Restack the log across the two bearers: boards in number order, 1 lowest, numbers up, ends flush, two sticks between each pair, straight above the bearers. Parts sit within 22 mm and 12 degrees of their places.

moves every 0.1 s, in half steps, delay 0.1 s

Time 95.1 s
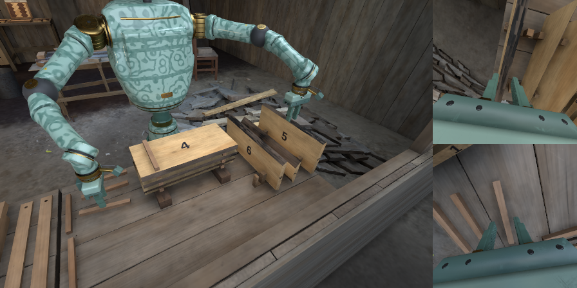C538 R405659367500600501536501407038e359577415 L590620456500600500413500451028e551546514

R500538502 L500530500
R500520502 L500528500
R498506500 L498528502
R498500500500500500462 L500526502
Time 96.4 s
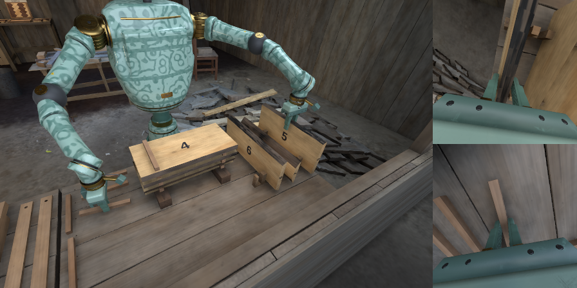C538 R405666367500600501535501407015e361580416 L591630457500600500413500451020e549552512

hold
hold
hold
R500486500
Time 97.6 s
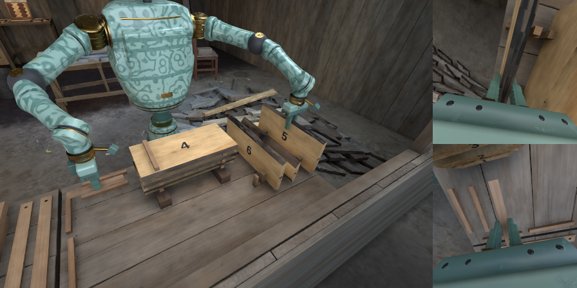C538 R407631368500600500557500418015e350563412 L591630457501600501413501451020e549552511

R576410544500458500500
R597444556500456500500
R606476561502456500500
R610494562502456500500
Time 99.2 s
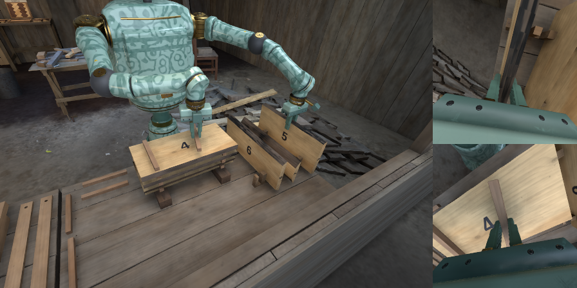C538 R489618420499600500595501530015e420566421 L591630457501600501413501451020e549552511

R562522542500466498500 L494498497
R537520524500478498500 L492484497
R517518511500490498500 L492464497
R502512502 L494420497e514452516
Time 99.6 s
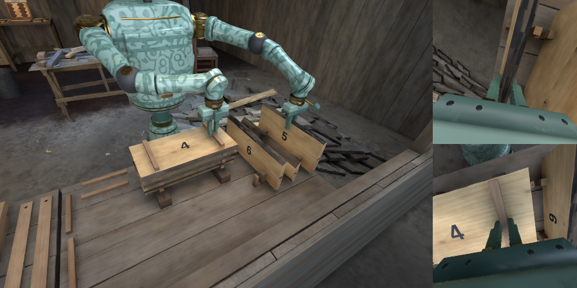C538 R501622427499600500588501548015e428567428 L591630457501600501413501451020e550552512

R494506501500500498523 L492382499e516430525
L482362499495494507500e515424535
R496500499 L467358503490486515500e517428545
R498490500e500500500 L446370510485478520500e519434570
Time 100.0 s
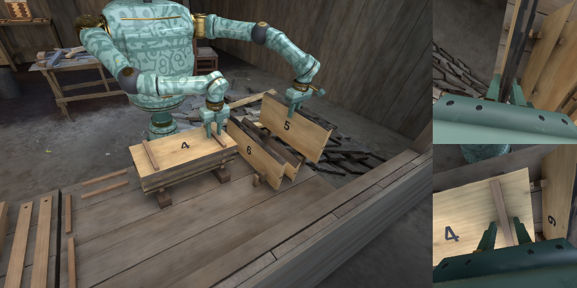C538 R501624427500600500587500550038e429568429 L589611457498600500414498450020e552540516

R500480502e501494496 L421380514480474523500e519442588
R496470501498502500500 L397396514480472523500e516458590
R490462498498506500500 L382408506478472523500e508464588
R473472492500520500500 L372440490476470525500e505482572
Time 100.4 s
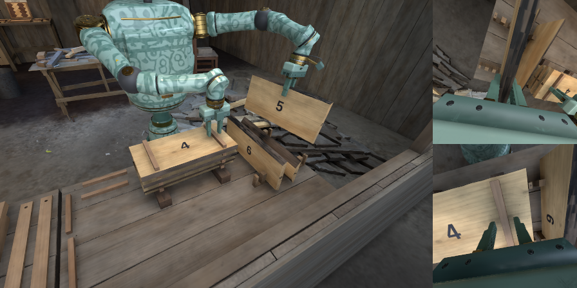C538 R501621427500600500587500549038e429567428 L574589459485598487426480436020e556529533

R452486480500538500500 L366472475474468526500e505506556
R422496468500556500500 L369500455472468526500e505518533
R399498458502566500500 L375514442470468526500e503516509
R382502453502572500500 L386524440470470524500e502516490
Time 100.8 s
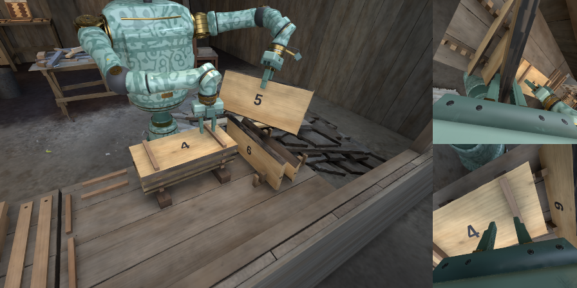C538 R492617423500600499597500526038e419565420 L549583453477590463447457427020e557528545

R378500451502574500500 L397520444473472520500e501512482
R378498451502574500500 L412516456475476516500e500512476
R378500453502574502500 L420514465476478512500e500510474
R378500453502574502500 L425514472476480510500e498514475
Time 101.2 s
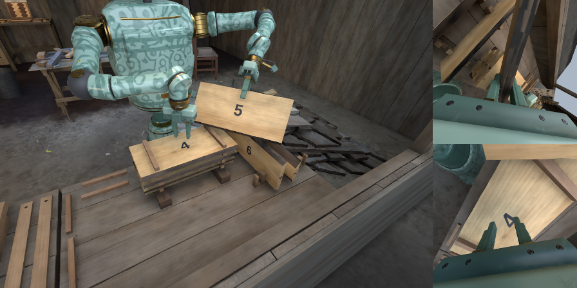C538 R468617413501600500597499474038e395565409 L529589441477578441470437428020e557531542

R378500453500574502500 L427514474476482510500
R376500454500572500500 L428516479476484510500
R375502456500568500500 L430514483476484510500
R373514458502552500500 L431516487474480508500
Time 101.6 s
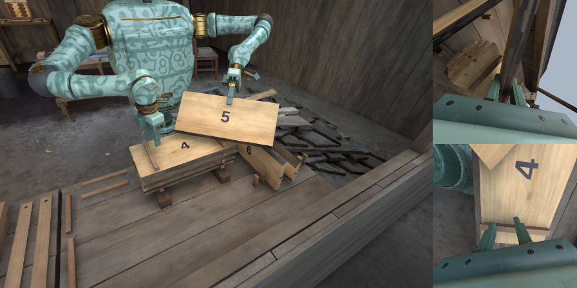C538 R440617402501600500566500425038e364560407 L513594434486564424486423438020e557542534

R377530460502532502500 L429516489471478506500
R385558462500514502500 L425518490467476505500
R394580463 L420520492465474503500
R404594467 L416522493462470500500
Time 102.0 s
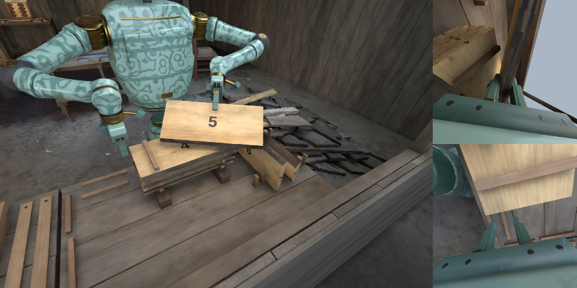C538 R416626394500600500549500413038e344562414 L500600431500547412499412453020e551566525

R412598470500500500500 L410522494458466499500
R429592477 L406524495456466495500
R448578484 L404524495457464493500
R471552491 L410518494461464490500e353600467
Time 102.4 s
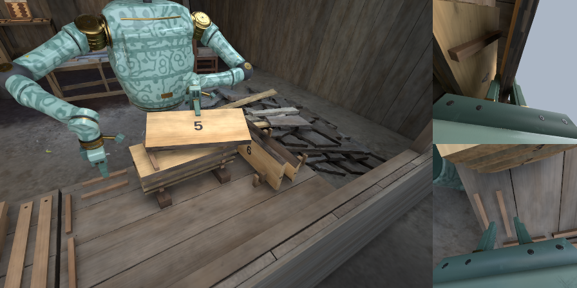C538 R400644388500600501549501413038e338565418 L484606430522525406504403476020e534590517

R490530498 L418514493467468489500e361570470
R500514500 L438508496477476490500e396542482
R502506502 L462508498488486496500
L486502500494494499500
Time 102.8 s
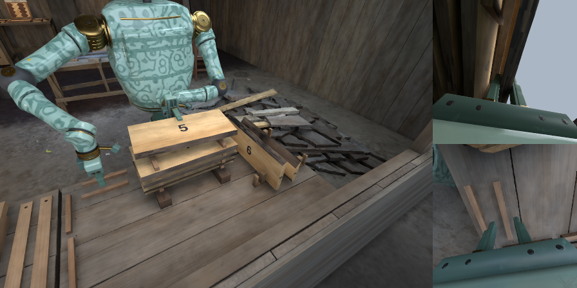C538 R397652387500600501549500413038e339568419 L467611428548502412500400498020e503608511

hold
hold
hold
hold
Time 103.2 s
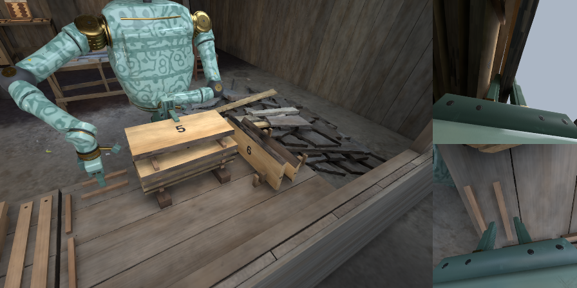C538 R397652387500600501549500413038e339568419 L466611428549502413501400498020e502608512

L500496502
hold
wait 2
R498504502 L503494494494498497500
R498512502 L506494485
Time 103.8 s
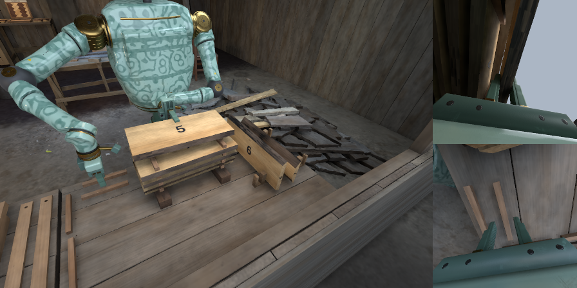C538 R397652387500600501549500413038e339568419 L466612428549502413501400498020e502608511

R500530502498502502500 L515496472492496497500
R500544500 L519502467494494497500
R500552502 L514512474496494497500
R498550502 L506518489
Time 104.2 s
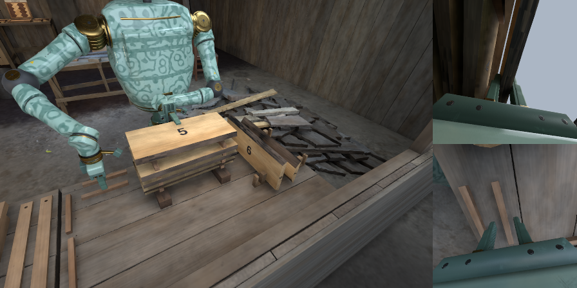C538 R397658387500600500549500413038e340571419 L469612423551500414500400500020e501607509

R498536502 L500520498
R500520502 L500520502
L500514502
L500506502
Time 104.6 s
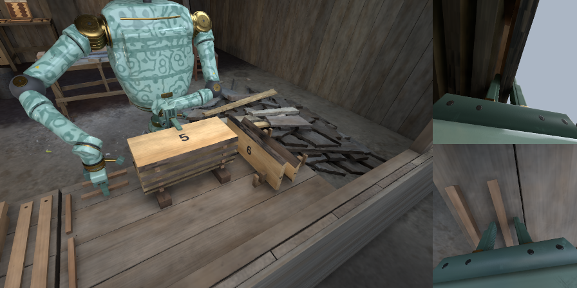C538 R397666387499600500549500413038e343575420 L470617421552500415499400500020e499607509

R500498500
R500498500500500500462
hold
hold
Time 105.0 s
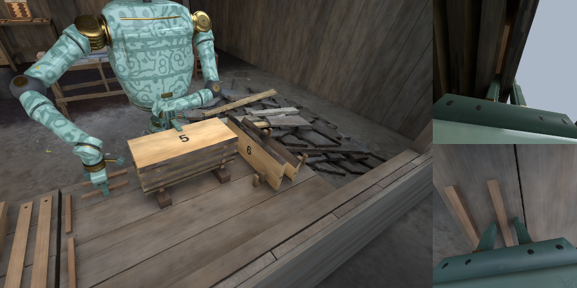C538 R397666387500600500549500413016e343575420 L470618421552499415498400500020e499607509

hold
hold
hold
L500502502500500502510
L500500502500500502505
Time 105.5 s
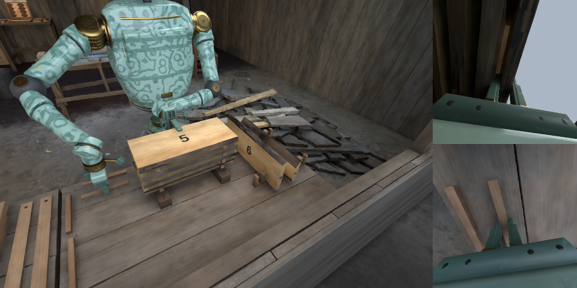C538 R397666387500600500549500413015e343575420 L470617421552498415498400501028e499607509

R500500500 L499506504502504502500e509496497
L497502506500508502500
L494502513500518502500
L489502521500526500500
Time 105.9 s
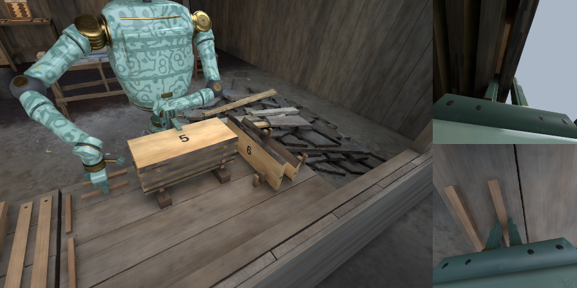C538 R397666387500600500549500413015e343575420 L469618422549499413499400500024e501606508

L488504526500532500500
R500498500 L488504526500534500500
R500490500 L485504528502536500500
R500476502 L486500526500536500500e563462500
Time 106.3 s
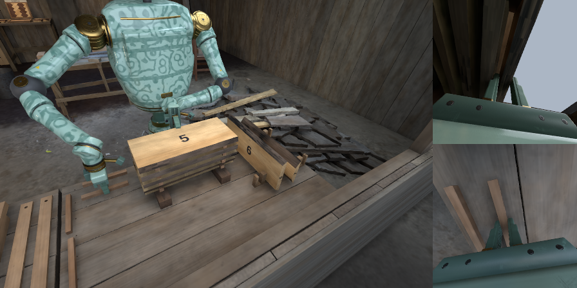C538 R397665387500600500549500413015e343575420 L466618427524500403500400500025e515602511

R500442502 L486500526500536500500
R500410500500498500500 L486498526500534500500
R500384500500492500500 L485492528500534500500
R502372502502482500500 L490480527502532498500
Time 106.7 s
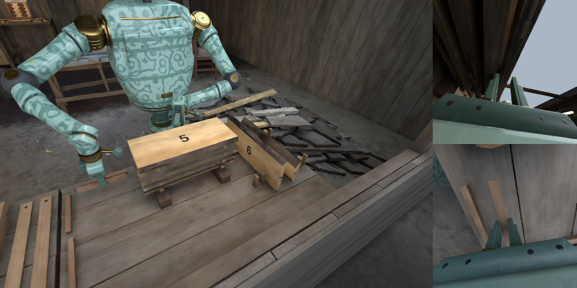C538 R397649387500600499551499414015e338567419 L463618433500500400500400500025e526594511

R506366503502464500500 L499448520507526495500e556434491
R513370508502448500500 L515420510516516488500e561418487
R533376521502440500500 L544424501530506476500e566400490
R557386537500438502500 L574446495540500466503e567384498
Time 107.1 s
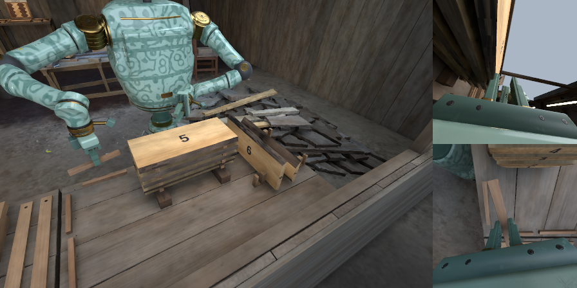C538 R400623389500600500576500434015e334557419 L467605435488512401491401489025e539577510

R583414551500436502500 L603478492547498461500e564370508
R597446564502436500500 L625504489549496461500e554366519
R602474573502434500500 L637518489551494459500
R602490575500434500500 L644520488551494459500
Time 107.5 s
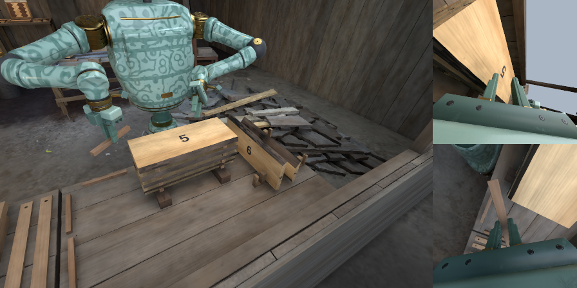C538 R416610399500600500595500469015e342556413 L487603433497543410469414460028e548557512

R604498573500434500500 L643520492551494459500
R607498565500436498500 L639518493551496459500
R613500556500438500500 L627516493551498461500e491432493
R622500547500438500500 L612514493550502465500e493470493
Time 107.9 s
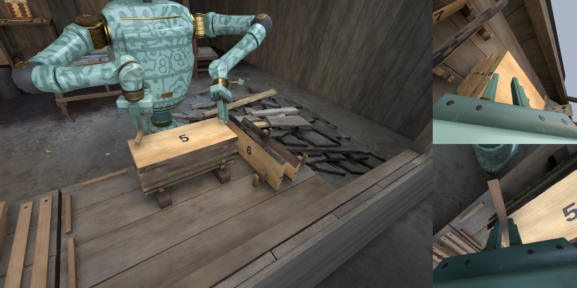C538 R437610414500600500599500516015e362560407 L516607432515570430450445433028e551534514

R632500539500448498500 L590516496548508475500e493486491
R635498529500462498500 L569514499543516484500e492492487
R636498521500480498500 L547512497535520495500e495502491
R637500519 L531512499532522503500e497504493
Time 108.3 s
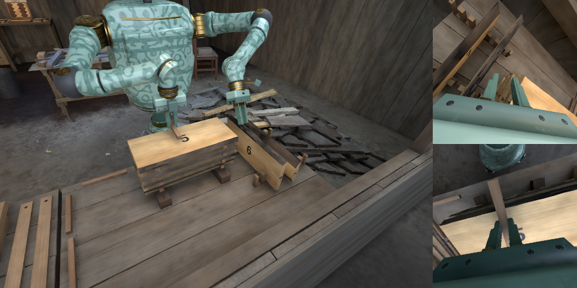C538 R468610422499600500587501548015e397563409 L534611431522587457437479426028e550530512

R637502519 L523512497529524507500
R632506521498500498500 L518514499531526509500
R610512519 L520516499533528509500
R585518515 L525516498537530510500
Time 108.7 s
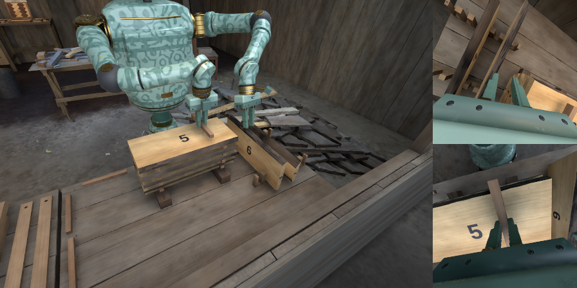C538 R492611426499600500587501550015e418563418 L539614431512595472427489433028e549531510

R547520507 L524518500537530510500
R520520501 L520520501533528509500
R503514496 L512518502525522508500
R498508498500502498523 L504516503515514504500
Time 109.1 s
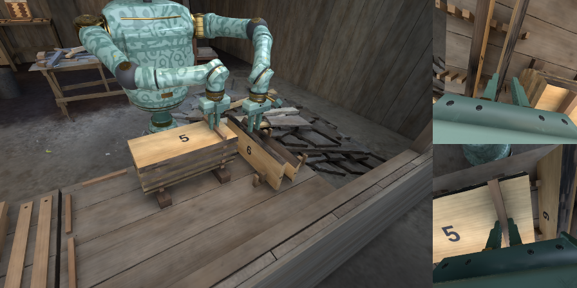C538 R501615427500600500587500549015e429564427 L544618431500600497414499449028e543538500

L502510502
L502506502
hold
hold
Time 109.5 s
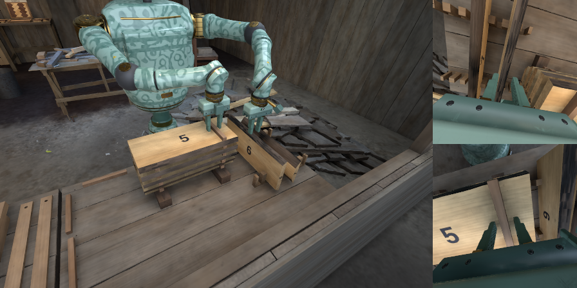C538 R501615427501600500587500549038e428564427 L544620431500600500413500451028e542540498

hold
hold
R500498502
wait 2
R500490500
R500482500
R500470502
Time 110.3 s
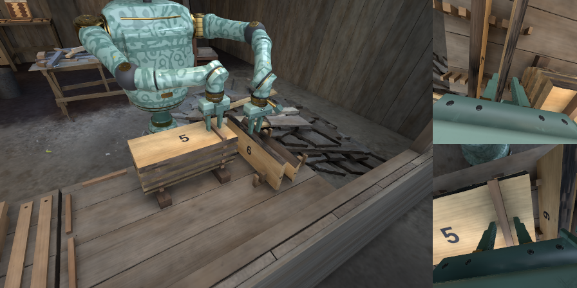C538 R501615427500600500587500549038e428564427 L544620431500600500413500451028e542540498

R498464502
R498472500
R492486497
R476496488
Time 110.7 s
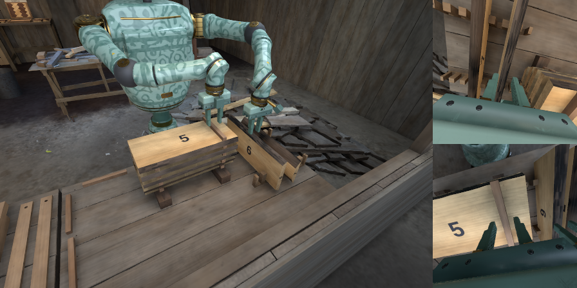C538 R501608427501600500587500549038e428560425 L544620431500600500413500451028e542540498

R455498477
R427500462
R402500450
R392500443
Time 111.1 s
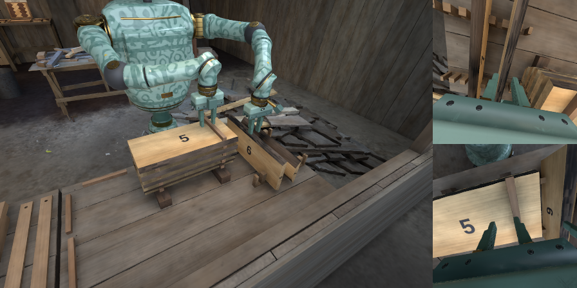C538 R490608421501600500587500549038e415562416 L544620431500600500413500451028e542540498

R390500440
R390500442
R390498442
R390498442500500502500
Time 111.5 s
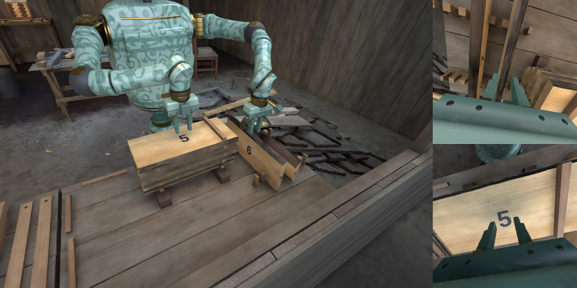C538 R467608409501600500587499549038e392563408 L544620431500600500413500451028e542540499

R388500440
R386500440e395504498
R384500441e398504504
R382498441
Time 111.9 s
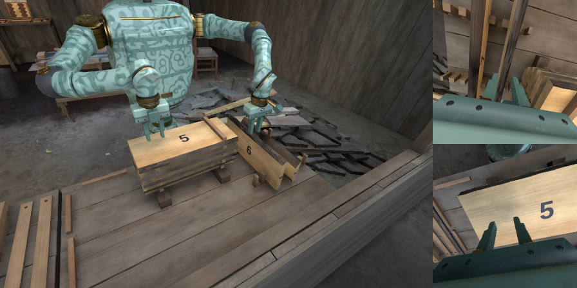C538 R447608398501600500587500549038e375563407 L544620431500600500413500451028e542540499

R382502441
R382516441
R383534443
R391558447
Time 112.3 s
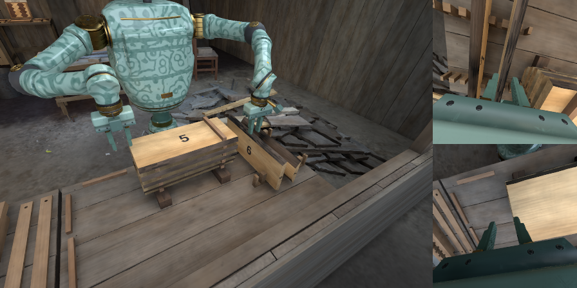C538 R423610386501600500587499549038e355563410 L544620431500600500413500451028e542540499

R399578450
R406590453
R408594455
R410596456
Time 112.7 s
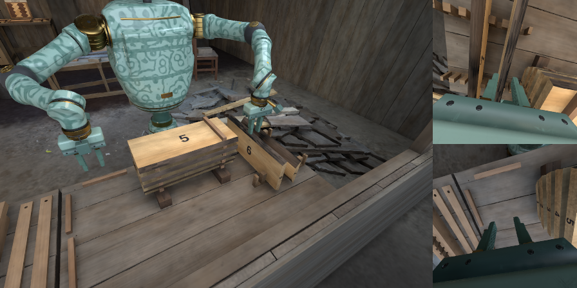C538 R402625375501600500587499549038e342566417 L544620431500600500413500451028e542540499

R410594456
R412588456
R419576461
R443552473
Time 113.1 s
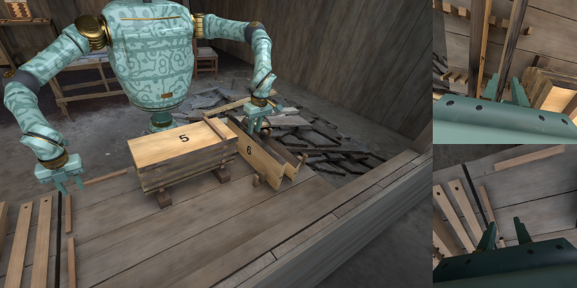C538 R381646364501600501587499549038e339573421 L544620431500600500413500451028e542540499

R470530485
R491514493
R498508498
hold
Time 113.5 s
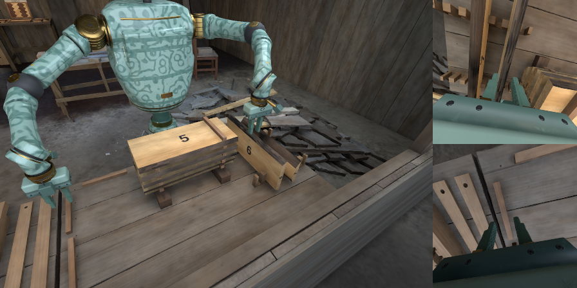C538 R375652361501600500587499549038e341574421 L544620431500600500413500451028e542540499

hold
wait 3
R502498500
hold
hold
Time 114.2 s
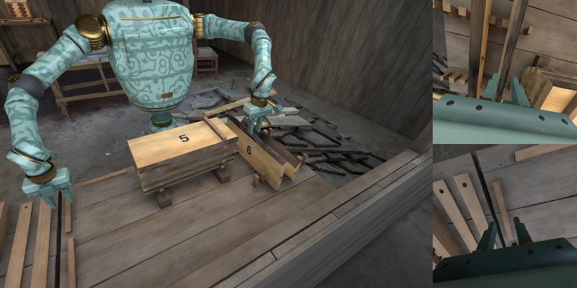C538 R375652361500600500587500548038e341574421 L544620431500600500413500451028e542540499

hold
R502504502500498502500 L500502502
R504512503 L502508502
R504530503 L502518502
R502546500 L502526500500502500500
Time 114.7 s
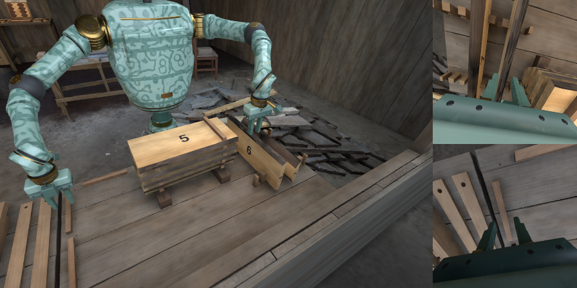C538 R375655361500600500587500549038e342576421 L544622431500600500413500451028e542541498

R500554500 L500530500
R500552500 L498530500
R500536502 L500528500e493512493
R500520502 L500530502
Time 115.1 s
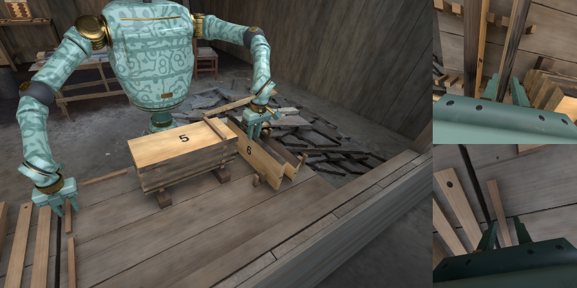C538 R376665361500600500587500549038e347581421 L544628431500600500412500452028e541545497

L500528502
R500502500500500500462 L498526502
L498518500
L500510500
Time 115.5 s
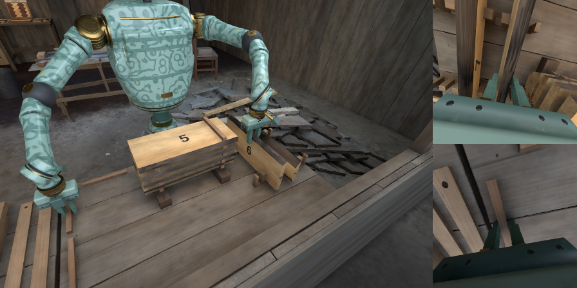C538 R376667361500600500587500549015e348581421 L544634431500600500412500452028e540548496

hold
L500502502
L500500502500500500472
hold
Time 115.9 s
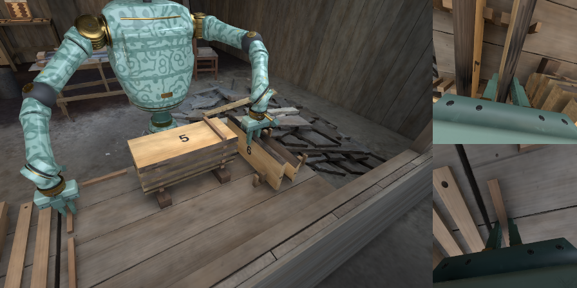C538 R376667361500600500587500549015e348581421 L544634431500600500412500452023e540549496

hold
hold
hold
hold
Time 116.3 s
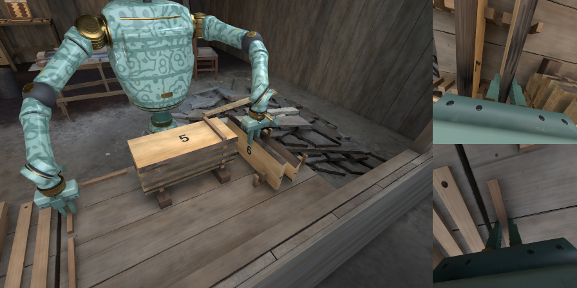C538 R376666361500600500587500549015e348581421 L545634431501600501412501452020e540548496

R500490502
R500478502
R506450503
R515422506
R540404516
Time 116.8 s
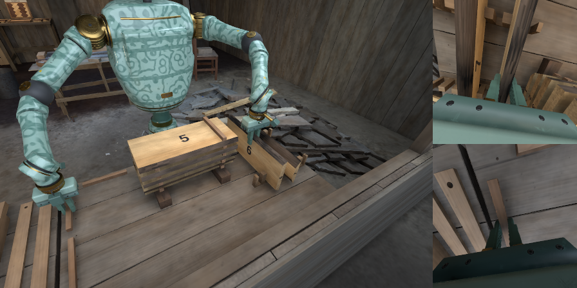C538 R377659362500600499587501549015e343577421 L545634431501600501412501452020e540548496

R564400528
R583404537
R593406541
R598410544
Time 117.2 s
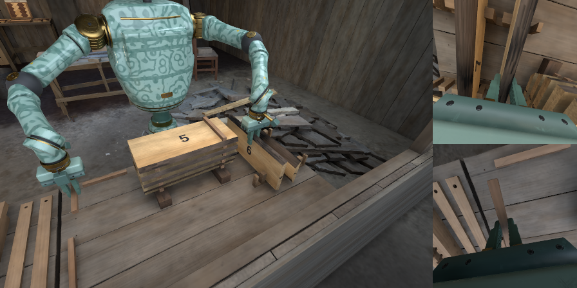C538 R390640368499600499587501549015e341571419 L545634431501600501412501452020e540548496

R598412544
R598412546
R598412548 L496496499
R601422552 L496484499
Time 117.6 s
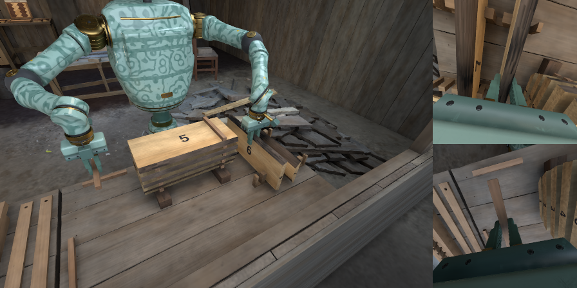C538 R408624375499600499587501549015e347568415 L545634431501600501413501452020e540548496

R606438557 L496464499
R608462561 L498422498
R602484560 L498386498e515428519
R587504552 L493366503495500505500
